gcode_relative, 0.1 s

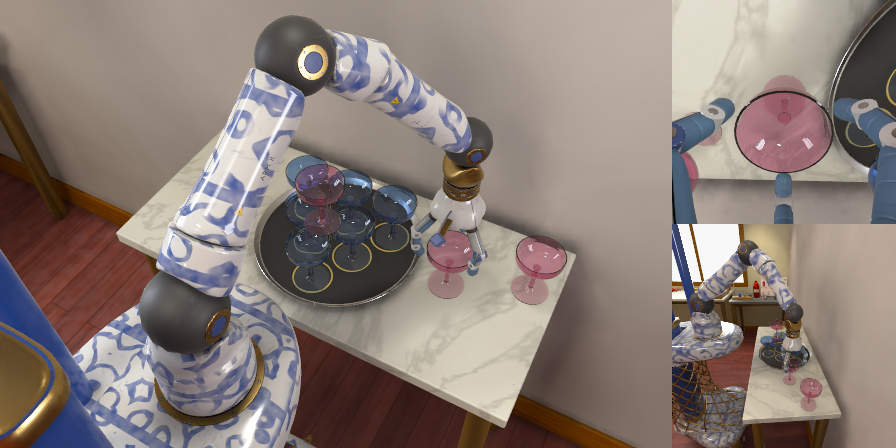R 493 -205 110, 0 -1 -100, 49 87 -1, 98, tips 0 -57 147, 49 28 146, -50 28 147. Base. Camera -230 -405 1011, 56 34 -75, 49 -87 -3

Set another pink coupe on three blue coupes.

G91 G1 X0.0 Y0.0 Z0.0 A0.0 B0.0 C0.0 S95.9
M100 (thumb) 0.0 2.8 0.0
M100 (index) -2.5 -1.5 0.0
M100 (middle) 1.5 -0.9 0.0
